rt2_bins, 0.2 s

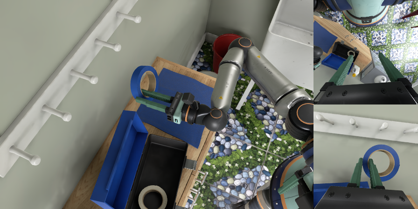R 460 -467 450, 73 -67 -9, -67 -74 2, 19. L 284 -20 615, 0 0 -100, 0 100 0, 80. Camera 568 -1 1208, -16 -48 -86, -95 33 -1

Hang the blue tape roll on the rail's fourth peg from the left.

0 136 116 163 110 109 127 255 128 128 128 128 128 128 0
